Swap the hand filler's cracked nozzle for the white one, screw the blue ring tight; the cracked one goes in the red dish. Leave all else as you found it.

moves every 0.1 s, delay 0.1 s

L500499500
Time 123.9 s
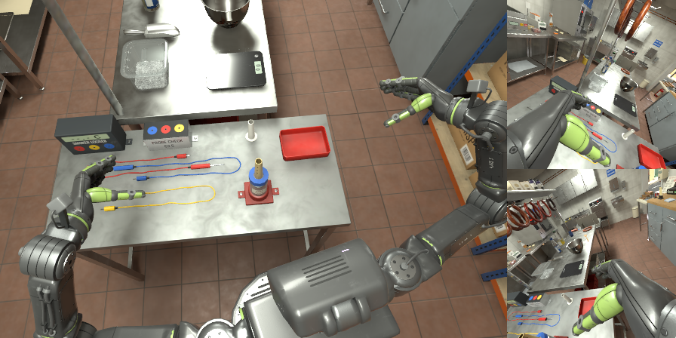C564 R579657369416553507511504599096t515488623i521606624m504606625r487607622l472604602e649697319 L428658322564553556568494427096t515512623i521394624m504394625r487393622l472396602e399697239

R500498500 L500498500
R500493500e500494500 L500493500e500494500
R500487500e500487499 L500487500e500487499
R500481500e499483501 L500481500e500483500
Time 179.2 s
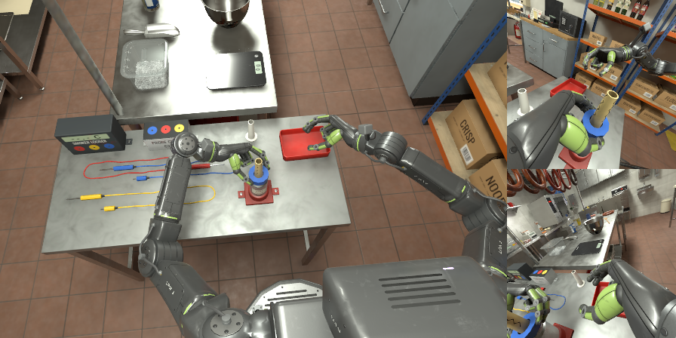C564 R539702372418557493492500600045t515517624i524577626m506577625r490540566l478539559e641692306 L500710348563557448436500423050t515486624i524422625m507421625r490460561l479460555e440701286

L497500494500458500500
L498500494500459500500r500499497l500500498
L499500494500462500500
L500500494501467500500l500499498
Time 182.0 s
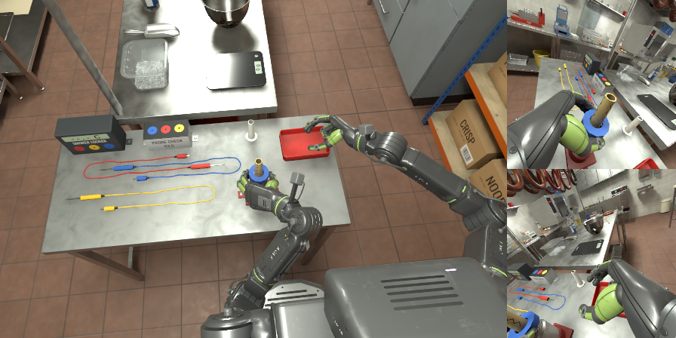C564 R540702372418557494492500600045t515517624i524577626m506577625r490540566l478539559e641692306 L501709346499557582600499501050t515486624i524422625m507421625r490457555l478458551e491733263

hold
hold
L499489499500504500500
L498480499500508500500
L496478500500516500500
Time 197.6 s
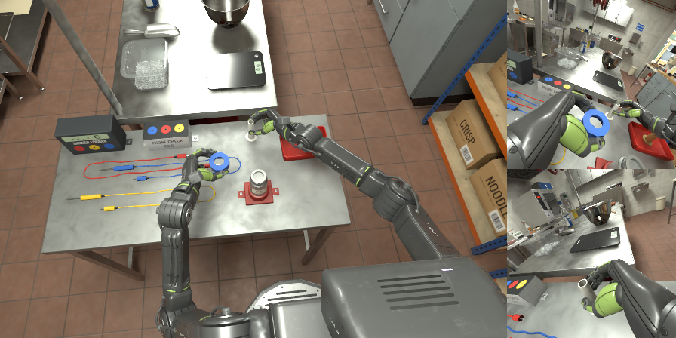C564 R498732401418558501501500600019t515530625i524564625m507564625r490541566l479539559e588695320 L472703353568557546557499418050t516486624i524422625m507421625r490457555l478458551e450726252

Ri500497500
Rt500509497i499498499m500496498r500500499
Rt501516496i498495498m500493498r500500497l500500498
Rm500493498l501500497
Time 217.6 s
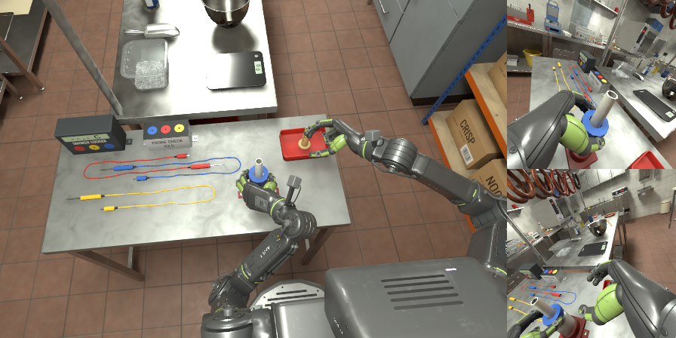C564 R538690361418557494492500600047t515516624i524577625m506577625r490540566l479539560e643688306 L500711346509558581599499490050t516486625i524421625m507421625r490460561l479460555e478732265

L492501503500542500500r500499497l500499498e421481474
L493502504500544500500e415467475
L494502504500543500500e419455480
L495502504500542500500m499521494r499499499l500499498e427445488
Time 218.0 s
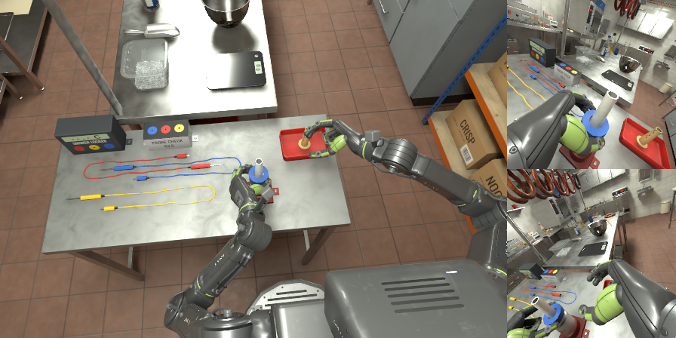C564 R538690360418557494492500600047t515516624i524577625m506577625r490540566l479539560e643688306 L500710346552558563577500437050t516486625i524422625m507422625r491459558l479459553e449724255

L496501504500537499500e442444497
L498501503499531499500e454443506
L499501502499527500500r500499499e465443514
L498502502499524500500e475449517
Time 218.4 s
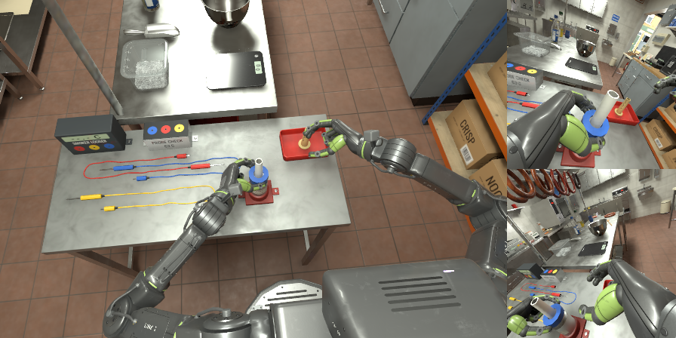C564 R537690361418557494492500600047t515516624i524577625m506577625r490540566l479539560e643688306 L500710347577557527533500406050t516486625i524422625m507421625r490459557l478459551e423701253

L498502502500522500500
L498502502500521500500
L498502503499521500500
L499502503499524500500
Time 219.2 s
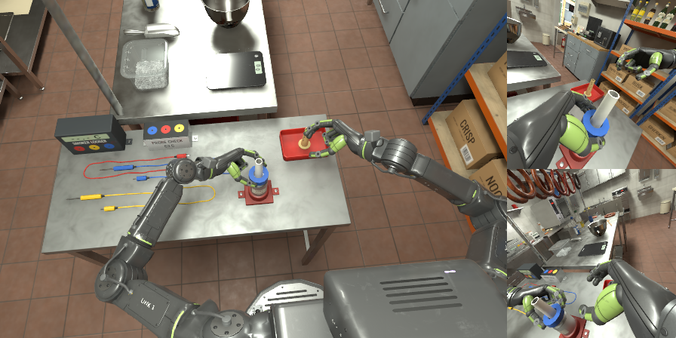C564 R538690360418557494492500600047t515516624i524577625m506577625r490540566l479539560e643689306 L500710348574557465457500410050t516486625i525421626m507421625r490458556l478458551e425692274

L504500503500544500500
L505500502500542500500
L504499501499533501500
L502498499499524501500t501456486r500499499
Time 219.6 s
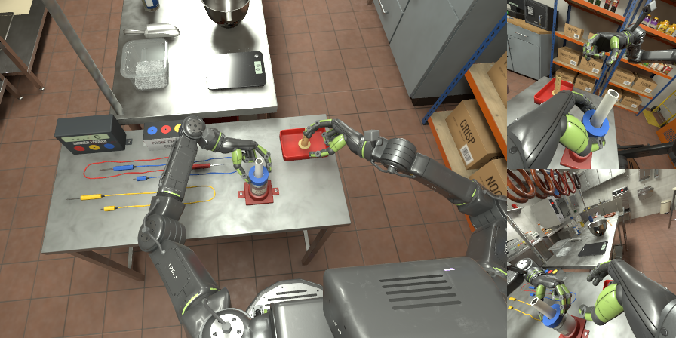C564 R538690361418557494492500600047t515516624i524577625m506577625r490540566l479539560e643688306 L501711349540557428412502452050t517486625i524421626m507421625r490458556l478458551e446689300

L501498498500513501500
hold
L499499498500501500500
L499499499500501500500
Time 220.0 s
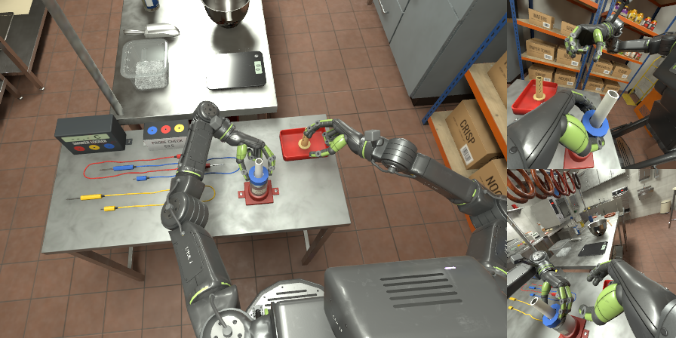C564 R538690361418557494492500600047t515516624i524577625m506577625r490540566l479539560e644688306 L501711349523557421404500472050t515486625i524421626m507421625r490457556l478458551e456684308

hold
hold
Lt501466491i498517496m499516496
L499499498500499500500t500488498i499506499m500506499
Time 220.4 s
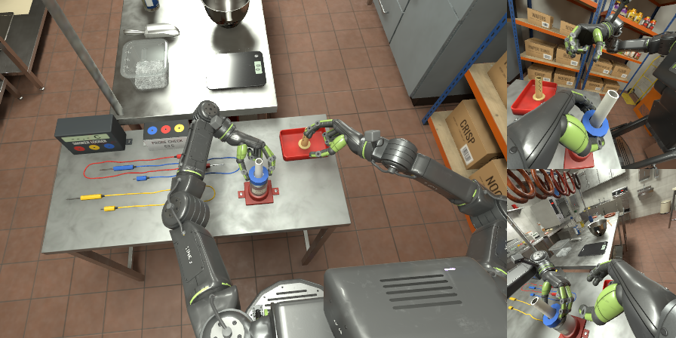C564 R538690360418557494492500600047t515516624i524577625m506577625r490540566l479539560e644688306 L501711349522557421404500473050t515486625i524421626m507421625r490457556l478458551e457683308

Lt500501500i500499500m500499500
L498499499500497500500t500503500i500497500m500497500
L498499498500491500500t500505500i500496500m500496500
L497500497500483500500t500511499i500489500m500489500r500502504l500501504e472511480
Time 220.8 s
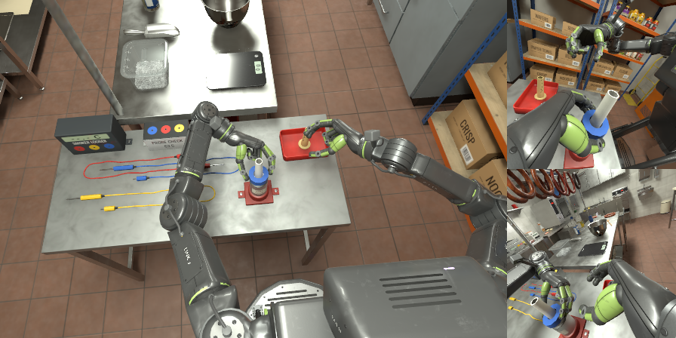C564 R538690361418557494492500600047t515516624i524577625m506577625r490540566l479539560e644688306 L501711349525557422405500469056t515489624i524418625m506418625r490457556l478458551e456684308

L495501496500472500500t500508500m500492500r500501503l500501503
L494500496500463500500t500504500i500497500m500497500r500502507l501502506
L494500494500457500500t500499500r500501504l500501503e446514439
L496499494501454500500t500497500l500500503e449505434
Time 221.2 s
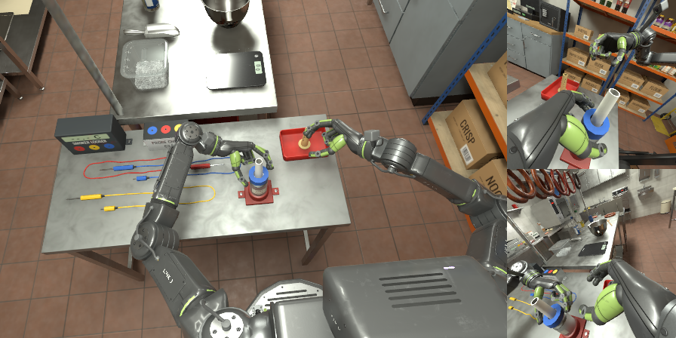C564 R537690361418557493492500600047t515516624i524577625m506577625r490540566l479539560e644688306 L500711348556557440427499432072t515497624i524410626m507411625r490459561l479460555e439691293

L497499493501457499500r500500502l500500502e459496440
L498499494500461499500r500500502
L499499495500465500500r500500502l500500502
L501498496500472500500r500500502l501500501
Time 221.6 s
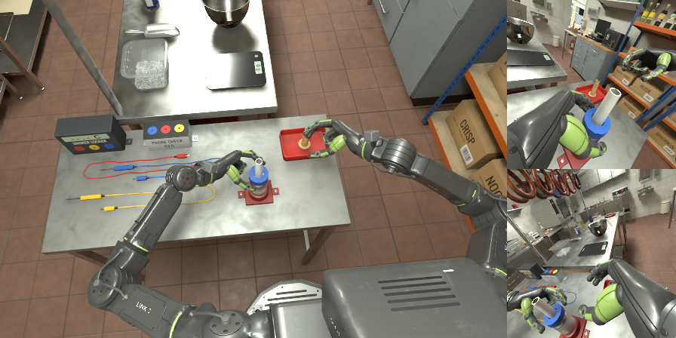C564 R537690360418557494492500600047t515516624i524577625m506577625r490540566l479539560e644688306 L499711347580557483480499402068t515494624i524412626m506412625r490460564l478461558e420689267

L501497496501478499500r500500502l501500501
L501498496500480499500
L502499496500481500500e502514488
L503499497500478500500e512534487
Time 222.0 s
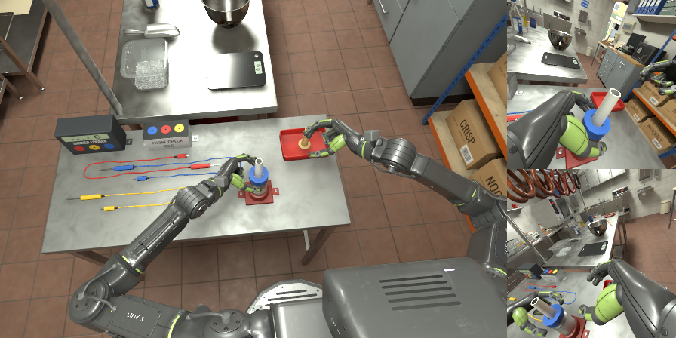C564 R537690361418557494492500600047t515516624i524577625m506577625r490540566l479539560e643688306 L499711347582557509512499401068t515494624i524412626m506412625r490460566l479461559e415684259

L502499496500473500500e522549486
L501498496501469500500
L501499497501466500500
L503499497500463501500
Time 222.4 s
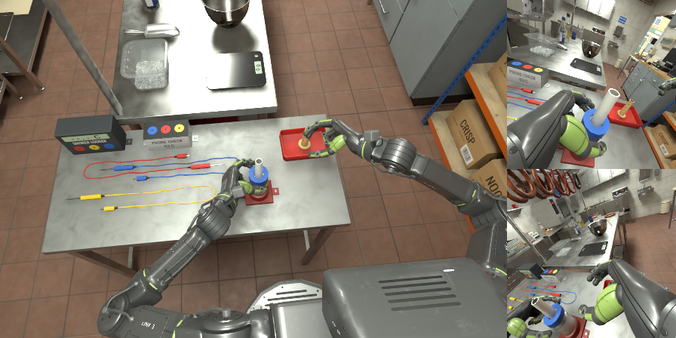C564 R537690360418557494492500600047t515516624i524577625m506577625r490540566l479539560e643688306 L500711346572557540549500413068t515494624i524412626m506412625r490460566l479461559e423701253

L505499496500459501500e569556521
L506499496500456500500e580547529
L507498496500454500500e586535534
L508498496500457501500e586522528
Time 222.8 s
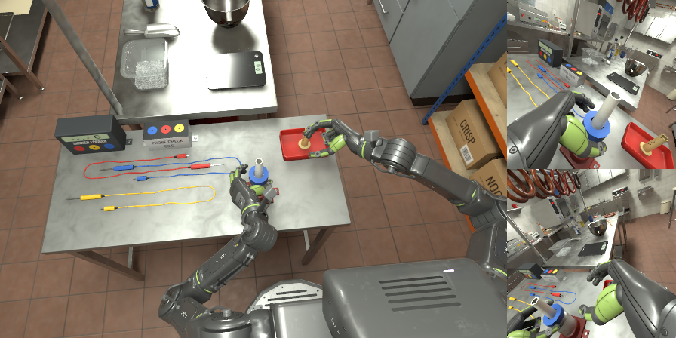C564 R538690361418557494492500600047t515516624i524577625m506577625r490540566l479539560e643689306 L499711346536557574590499457068t515494624i524412626m506412625r490460566l479461559e450724260

L508498497499466501500e572512518
L507499498499477500500e552506510
L503500499499489500500e527502504
L500500499
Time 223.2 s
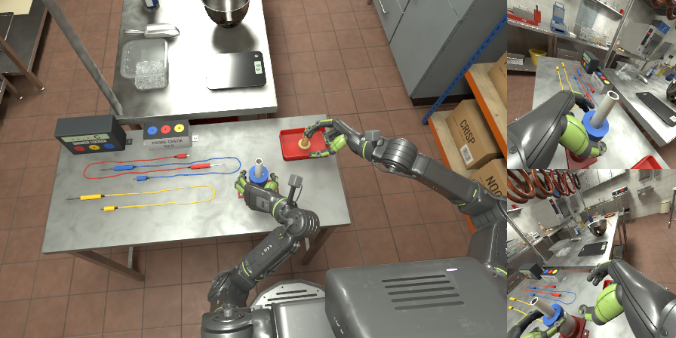C564 R538690361418557494492500600047t515516624i524577625m506577625r490540566l479539560e643688306 L501711346501557582600499500067t515494624i524412626m506412625r490460566l479461559e479731268

hold
L499499499500500500500
L500499499t500491500i500508500m500508500
Lt500487500i500511500m500512500
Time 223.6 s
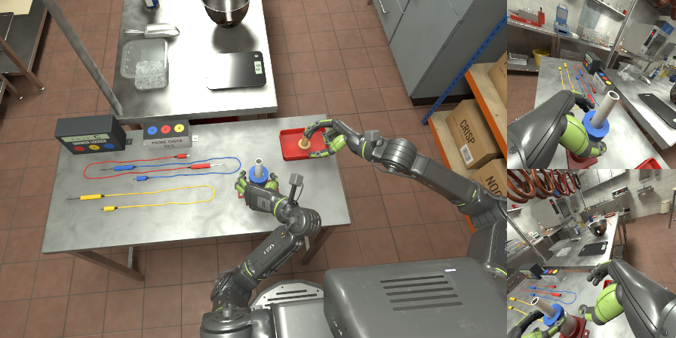C564 R538690360418557494492500600047t515516624i524577625m506577625r490540566l479539560e643688306 L500711346500558582600499501067t515494624i524412626m506412625r490460566l479461559e482731268

L500499499500501500500t500488500i500511500m500512500
Lt500501500i500512500m500508500
Lt501491499i499505499m500505499r500500499
L500500499500501500500t502473495i498511498m499512497r500500497l500500498
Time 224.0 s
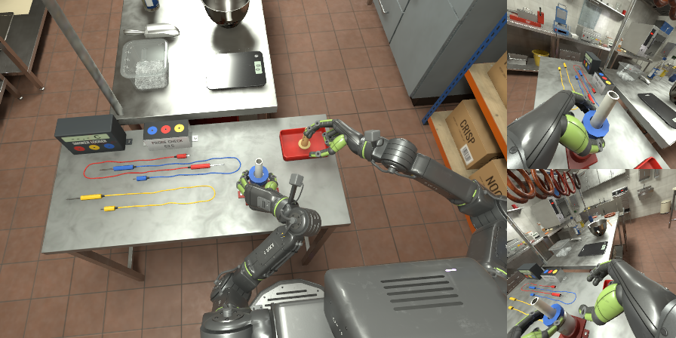C564 R538690360418557494492500600047t515516624i524577625m506577625r490540566l479539560e643688306 L500711346500558582600499501053t515489624i525422626m507421626r490460566l479461559e481731268

Lt504456488i498517496m499517494
L500499499500501500500t504456487i498519496m499519494r500500497l500500497
L499499499500503500500t504456486i498522495m499522493r500500497
L497500500500509500500i498523495l501499498
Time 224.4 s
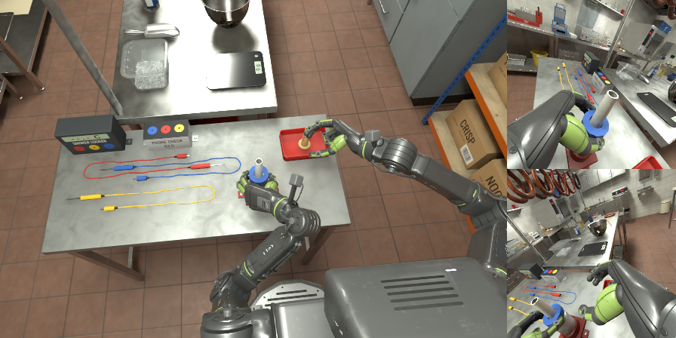C564 R538690361418557494492500600047t515516624i524577625m506577625r490540566l479539560e643688306 L501711346501558581600499499050t515486624i524421625m506421625r490460563l479460557e481731268

L496500500500517500500r500500497l501499498
L494501502500530500500m500522493r500500497l501499498e450497480
L493501503500539499500e429488474
L493502504500543499500t503457485i498522495r500499497l500500498e420475473
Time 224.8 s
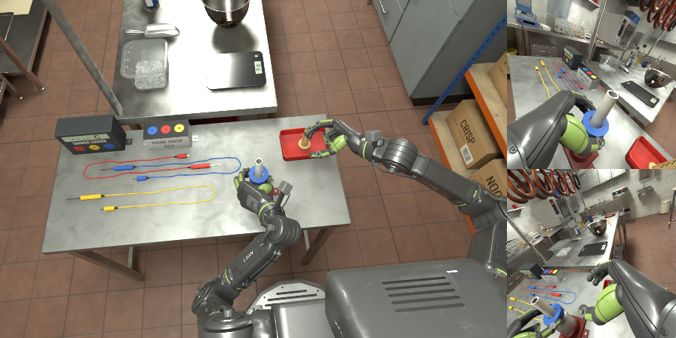C564 R538690360418557494492500600047t515516624i524577625m506577625r490540566l479539560e643688306 L500711346528558577594500466050t516486625i524422625m506421625r491460559l479459554e469731262

L494502505500544500500e419462476
L496502505500544500500e422450483
L497502505499541500500t502456486m499521494r499499499l500499498e432441493
L498501504499534499500e447439503
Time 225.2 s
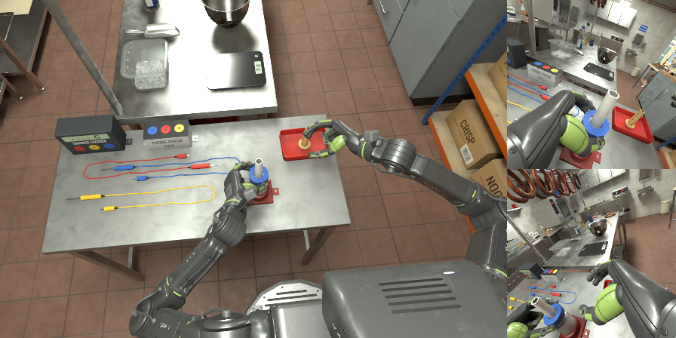C564 R537690360418557494492500600047t515516624i524577625m506577625r490540566l479539560e643689306 L500711346568557545555500417049t516486624i524422625m507421625r491459557l479459552e436716253

L500501503500528499500e461441510
L500502503500525500500r500499499e472445515
L500502502499523500500
L500502502499520500500e491469517
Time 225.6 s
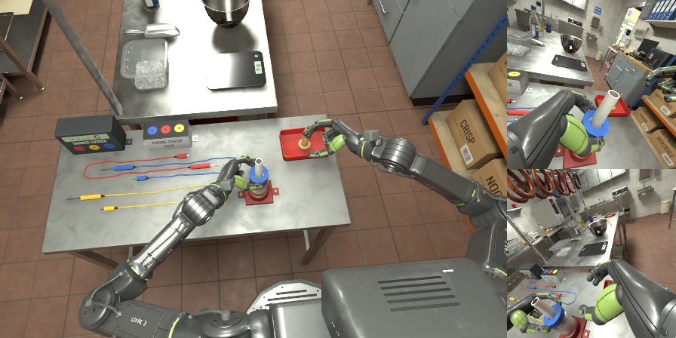C564 R537690361418557494492500600047t515516624i524577625m506577625r490540566l479539560e643688306 L500710347581557514517500401050t515486624i524422625m506421625r490458556l478458551e418691256

L499502502500519500500
L500502502500519501500
L500502502500520501500
L501502504500529501500
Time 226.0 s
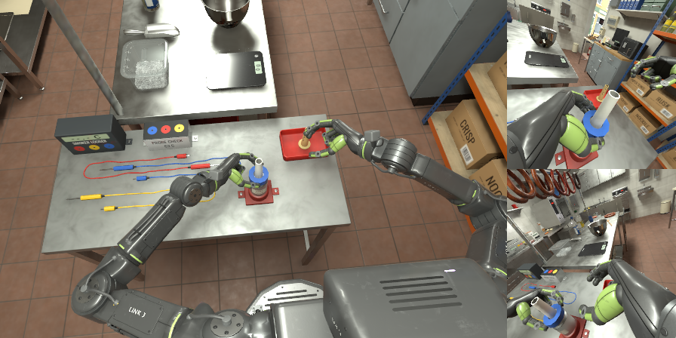C564 R538690360418557494492500600047t515516624i524577625m506577625r490540566l479539560e644688306 L500710348582557491489500401050t515486624i524422625m506421625r490458556l479458551e416683263

L502502505500538500500
L504501505500544500500
L505501504500545500500
L505501503500544500500
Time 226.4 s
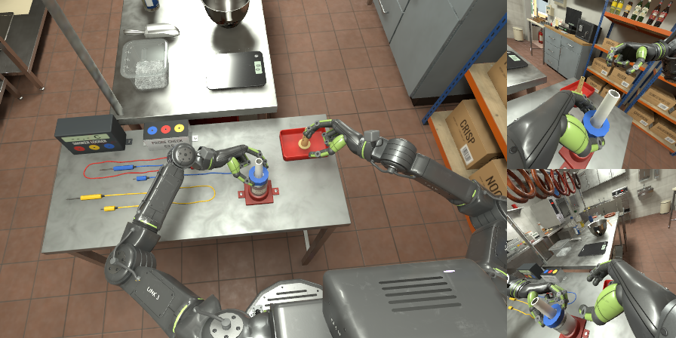C564 R537690361418557494492500600047t515516624i524577625m506577625r490540566l479539560e643688306 L500711348566557450439500421050t516486624i524422625m506421625r490458556l479458551e427690279

L505500502500543501500
L505499500500536501500
L503499499500527501500
L501499498500515501500
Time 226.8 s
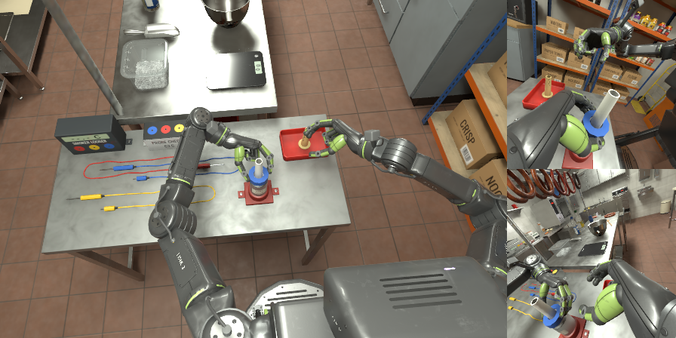C564 R538690361418557494492500600047t515516624i524577625m506577625r490540566l479539560e643688306 L501711349530557423407501464050t515486624i524422625m506421625r490458556l479458551e449685304

L500499498500506501500
hold
L499499498
Lt501462489i498519497m500519495
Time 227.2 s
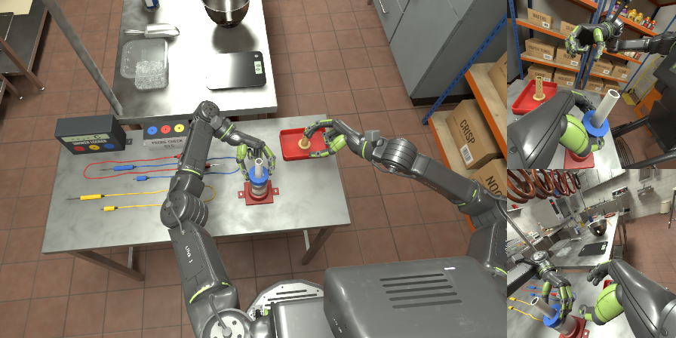C564 R538690360418557494492500600047t515516624i524577625m506577625r490540566l479539560e644688306 L501711349523557421404500473050t515486624i524422625m506421625r490458556l479458551e456683308

Lt500484497i499508499m500508498
Lt500501500i500499500m500499500
Lt500503500i500497500m500498500
Lt500505500i500496500m500496500
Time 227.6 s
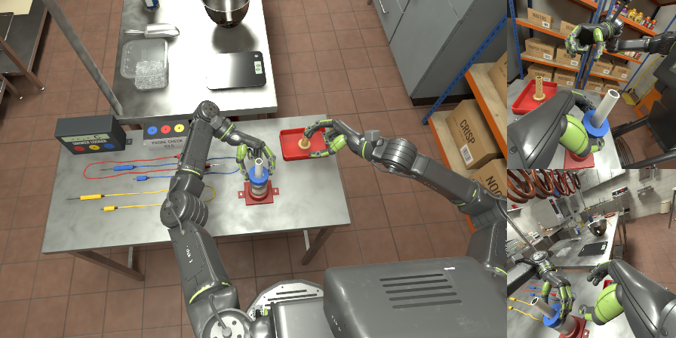C564 R538690361418557494492500600047t515516624i524577625m506577625r490540566l479539560e644688306 L501711349522557421404500473053t515487624i524420625m506419625r490458556l479458551e456683309

L499499498500499500500t500512500i500489500m500489500r500500503l500501503
L499499498500498500500t500508500m500488500r500501504
L499499498500493499500t500504500i500496500m500495500r500502507l501502506
L499499498500485500500t500498500i500502500m500502500l500501504e474508483
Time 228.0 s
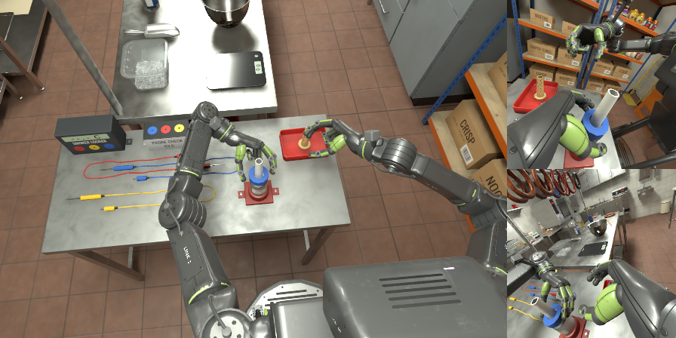C564 R538690361418557494492500600047t515516624i524577625m506577625r490540566l479539560e644688306 L501711349524557422404500470073t515497624i524410625m506408625r490458559l478459553e455683308

L496500497500474500500r500500504l500501502
L495500495500465500500r500500502l500500502
L494500494501458500500r500500502
L494499494501454500500r500500502e447503435
